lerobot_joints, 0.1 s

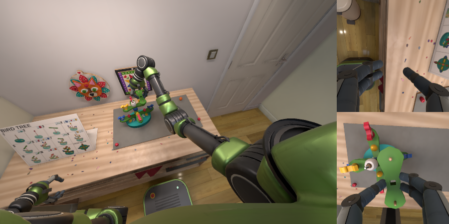R joints -16 49 73 42 -108 114, 678 22 297, 5 1 -100, 16 -99 0, 23, tips 0 -21 145, 12 19 147, -12 19 147. L joints 75 -6 121 53 -94 118, 294 529 121, 26 -1 -97, 97 -3 26, 39, tips 0 29 146, 12 -27 146, -12 -27 146. Torso joints 695. Base. Camera 105 -18 842, 58 -16 -80, -26 -97 0
{"right_j1.pos": -15.9, "right_j2.pos": 49.4, "right_j3.pos": 72.7, "right_j4.pos": 41.8, "right_j5.pos": -107.9, "right_j6.pos": 114.1, "right_grip.pos": 18, "right_thumb_x.pos": 0.0, "right_thumb_y.pos": -20.6, "right_thumb_z.pos": 145.2, "right_index_x.pos": 11.5, "right_index_y.pos": 19.4, "right_index_z.pos": 146.6, "right_middle_x.pos": -11.5, "right_middle_y.pos": 19.2, "right_middle_z.pos": 146.5, "left_j1.pos": 74.6, "left_j2.pos": -6.2, "left_j3.pos": 121.1, "left_j4.pos": 52.8, "left_j5.pos": -93.7, "left_j6.pos": 118.1, "left_grip.pos": 31, "left_thumb_x.pos": 0.0, "left_thumb_y.pos": 28.8, "left_thumb_z.pos": 145.7, "left_index_x.pos": 11.5, "left_index_y.pos": -27.3, "left_index_z.pos": 146.3, "left_middle_x.pos": -11.5, "left_middle_y.pos": -27.3, "left_middle_z.pos": 146.5, "t1.pos": 694.5, "forward.pos": 0.0, "left.pos": 0.0, "turn_left.pos": 0.0}

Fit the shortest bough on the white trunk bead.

{"right_j1.pos": -20.2, "right_j2.pos": 56.9, "right_j3.pos": 57.4, "right_j4.pos": 40.7, "right_j5.pos": -103.3, "right_j6.pos": 111.1, "right_grip.pos": 6, "right_thumb_x.pos": 0.0, "right_thumb_y.pos": -9.2, "right_thumb_z.pos": 141.3, "right_index_x.pos": 11.5, "right_index_y.pos": 10.7, "right_index_z.pos": 144.0, "right_middle_x.pos": -11.5, "right_middle_y.pos": 10.6, "right_middle_z.pos": 143.9, "left_j1.pos": 74.6, "left_j2.pos": -6.2, "left_j3.pos": 121.2, "left_j4.pos": 52.9, "left_j5.pos": -93.8, "left_j6.pos": 118.2, "left_grip.pos": 31, "left_thumb_x.pos": 0.0, "left_thumb_y.pos": 28.6, "left_thumb_z.pos": 145.0, "left_index_x.pos": 11.5, "left_index_y.pos": -27.3, "left_index_z.pos": 146.2, "left_middle_x.pos": -11.5, "left_middle_y.pos": -27.4, "left_middle_z.pos": 146.4, "t1.pos": 694.5, "forward.pos": 0.0, "left.pos": 0.0, "turn_left.pos": 0.0}
